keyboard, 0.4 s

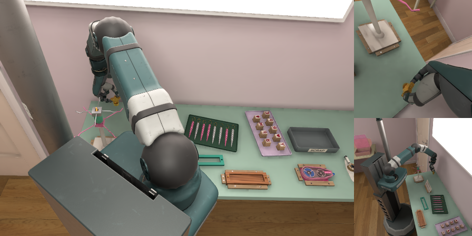R -237 764 841, 57 80 19, -76 60 -24, 16, tips 15 25 124, 15 69 125, 6 43 64. Base. Camera 872, 4 72 69, 100 -6 0

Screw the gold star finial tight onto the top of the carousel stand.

> a17 r56 s23 i1 q16 x15 middle 0 1 -1
